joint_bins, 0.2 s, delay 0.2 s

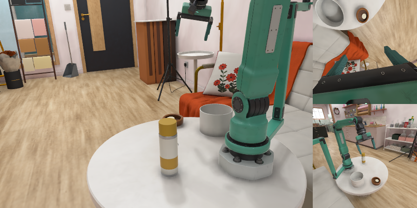R joints 30 -13 100 69 -152, 325 -189 853, 35 -20 -92, 82 54 19, 110. Camera -251 732 931, 61 -72 -33, -77 -64 -5

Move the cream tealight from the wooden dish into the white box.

126 130 133 124 147 255
